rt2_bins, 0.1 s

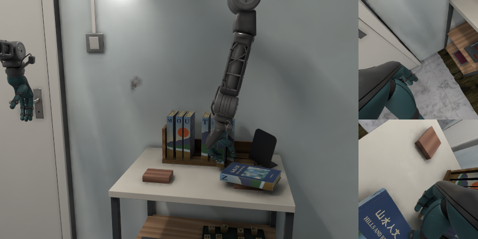R 3 -496 86, 18 -58 -80, 50 75 -43, 40, tips 15 19 124, 21 74 125, 4 74 125, -13 75 122. L 171 242 246, -55 11 -83, -80 23 56, 96, tips 15 12 123, 21 -106 124, 4 -106 125, -13 -107 122. Base. Camera -1154 -115 507, 96 -17 -23, -18 -98 0

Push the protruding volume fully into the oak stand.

0 135 125 122 127 129 128 149 128 128 128 128 128 128 128 128 128 128 128 128 128 128 128 128 128 128 0 128 128 128 128 128 128 128 128 128 128 128 128 128 128 128
